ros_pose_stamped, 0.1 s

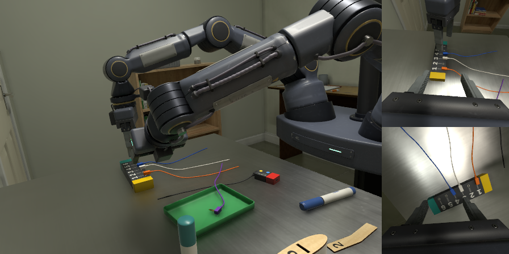R 668 -209 75, -5 6 -100, 32 95 4, 76. L 659 -54 100, 1 -79 -62, -100 -1 0, 70. Camera 810 555 329, -38 -89 -27, -91 41 -9
right_pose: {position: {x: 0.6681, y: -0.2086, z: 0.0751}, orientation: {x: -0.164, y: -0.986, z: -0.026, w: 0.027}}
right_gripper: {position: 0.0765}
left_pose: {position: {x: 0.6585, y: -0.0542, z: 0.0999}, orientation: {x: 0.638, y: -0.634, z: 0.310, w: 0.307}}
left_gripper: {position: 0.0697}

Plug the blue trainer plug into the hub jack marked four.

right_pose: {position: {x: 0.6708, y: -0.2228, z: 0.0702}, orientation: {x: -0.291, y: -0.955, z: -0.041, w: 0.043}}
right_gripper: {position: 0.0763}
left_pose: {position: {x: 0.6512, y: -0.0493, z: 0.1161}, orientation: {x: 0.638, y: -0.635, z: 0.309, w: 0.308}}
